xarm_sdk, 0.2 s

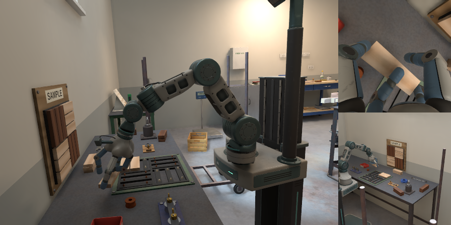R 659 37 98, 39 -14 -91, -33 -94 0, 140, tips 0 -78 158, 41 0 158, 0 80 157, 13 0 136. Base. Camera 659 839 467, -29 -94 -19, -95 30 -6
arm.set_servo_cartesian([658.6, 37.4, 97.6, -179.9, -24.3, -19.6])
arm.set_gripper_position(740)
arm.move_thumb(0.0, -78.3, 157.5)
arm.move_index(41.3, 0.0, 157.6)
arm.move_middle(0.0, 80.3, 156.6)
arm.move_ring(12.6, 0.0, 135.9)
base.move(0.0, 0.0, 0.0)

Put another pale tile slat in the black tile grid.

arm.set_servo_cartesian([603.9, 21.6, 99.5, -180.3, -23.9, -17.0])
arm.set_gripper_position(661)
arm.move_thumb(0.0, -72.5, 158.6)
arm.move_index(40.9, 0.0, 157.5)
arm.move_middle(0.0, 70.7, 158.4)
arm.move_ring(12.7, 0.0, 135.9)
